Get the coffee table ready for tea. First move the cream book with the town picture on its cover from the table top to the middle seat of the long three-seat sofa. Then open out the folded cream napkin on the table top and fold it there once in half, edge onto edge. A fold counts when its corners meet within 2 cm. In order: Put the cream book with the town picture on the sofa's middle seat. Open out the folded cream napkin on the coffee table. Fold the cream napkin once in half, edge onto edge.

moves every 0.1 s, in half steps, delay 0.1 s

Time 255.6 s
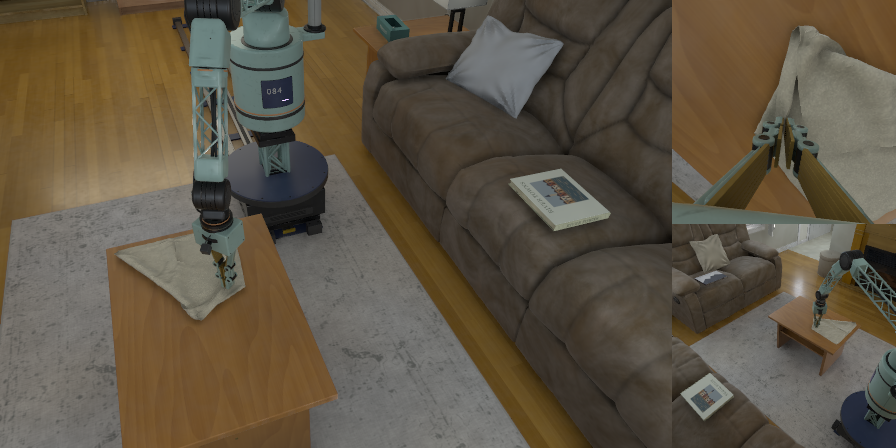C541 R416794522499600500411499545002e421608583

hold
hold
hold
hold
R500502500
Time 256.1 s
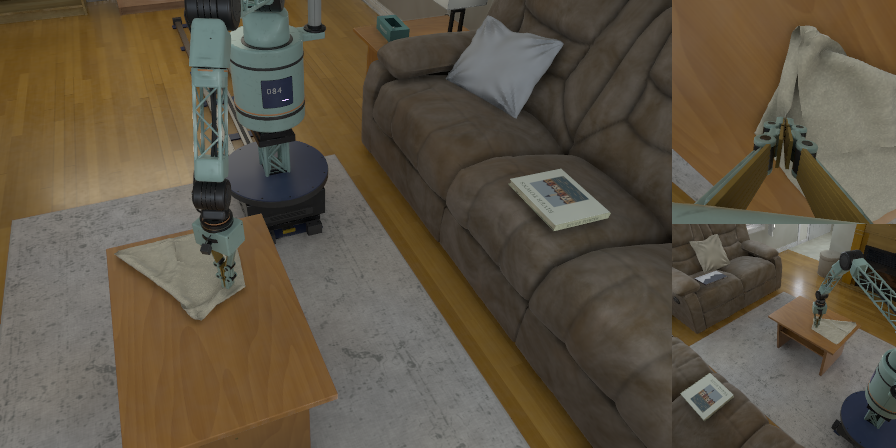C541 R416794522499600500411499545001e421608583

R500504500
R500506500
hold
R500502500
hold
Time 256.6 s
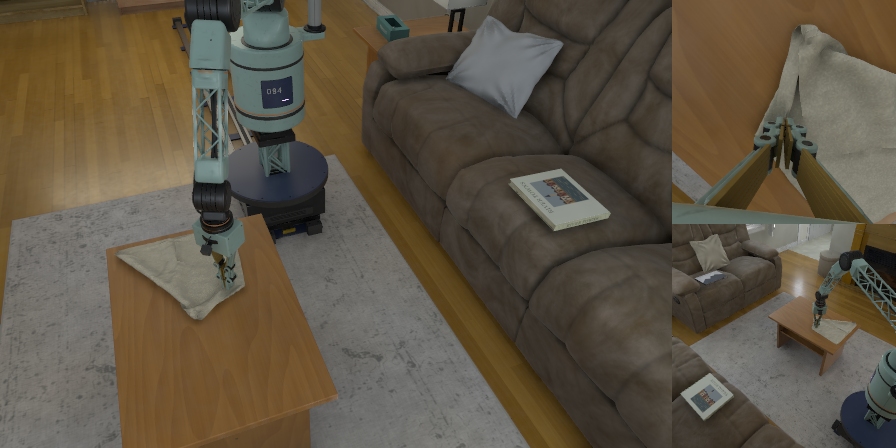C541 R416795522499600500411499545001e421609583

hold
R504490496
R507478493
R510472491
R509474492
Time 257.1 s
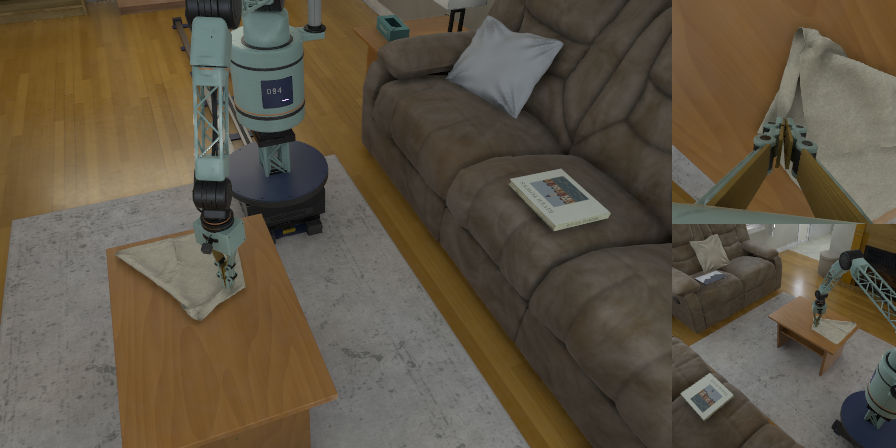C541 R417792521499600500411500545001e422608583

R506484495
hold
hold
hold
hold
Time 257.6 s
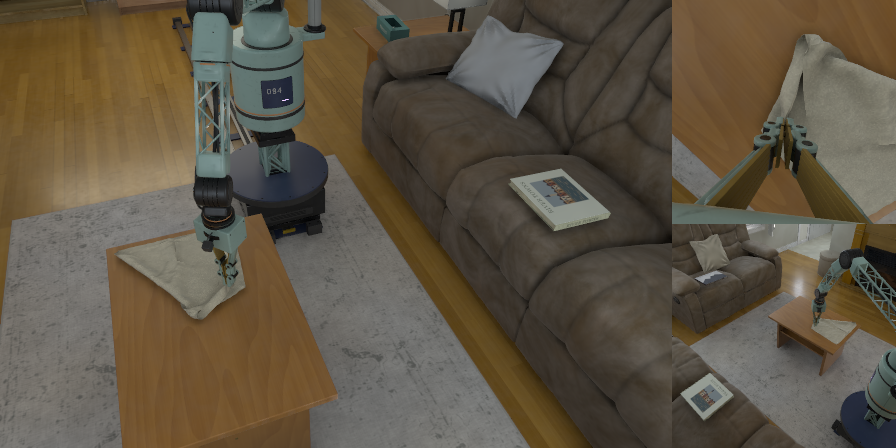C541 R418789520499600500411499545001e423605584

R500496500496502501500
R501490499493506504500
R506482495487514507500
R511480485483520508500
R516484479477522505500
